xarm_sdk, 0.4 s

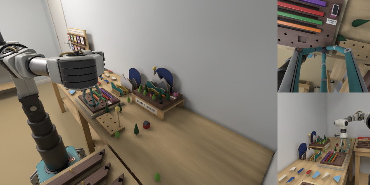R 296 -245 68, 0 0 -100, -32 -95 0, 16, tips 0 -13 198, 13 8 199, -13 8 199. Base. Camera 31 -996 554, 56 67 -48, 76 -65 -2
arm.set_servo_cartesian([295.7, -245.1, 68.1, -180.0, 0.0, -18.7])
arm.set_gripper_position(79)
arm.move_thumb(0.0, -12.6, 198.4)
arm.move_index(13.4, 8.2, 198.8)
arm.move_middle(-13.0, 7.9, 198.9)
base.move(0.0, 0.0, 0.0)

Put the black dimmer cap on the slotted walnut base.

arm.set_servo_cartesian([294.7, -243.1, 61.3, -179.6, 0.5, -18.7])
arm.set_gripper_position(6)
arm.move_thumb(0.0, -1.2, 194.4)
arm.move_index(-2.7, -1.4, 192.5)
arm.move_middle(2.9, -1.4, 192.7)
base.move(0.0, -0.1, 0.0)
